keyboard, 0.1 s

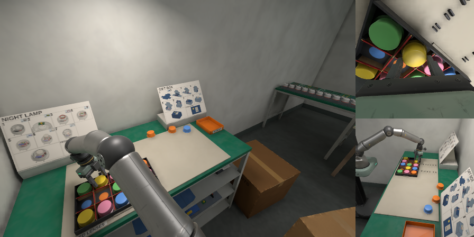R -401 650 473, 24 97 -6, 24 0 97, 58. Base. Camera 708, 0 52 86, 100 0 0

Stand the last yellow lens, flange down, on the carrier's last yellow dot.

> a1 f2 x8
